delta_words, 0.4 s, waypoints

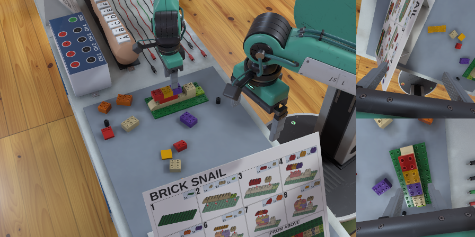R -53 909 963, 1 100 0, -36 1 93, 49. L 140 672 588, 0 100 0, -58 0 81, 110. Base. Camera 1020, -3 75 66, 100 3 0

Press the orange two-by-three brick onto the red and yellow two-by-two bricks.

R left 83 up 5 away 17 cw 15 L away 1 B500500500
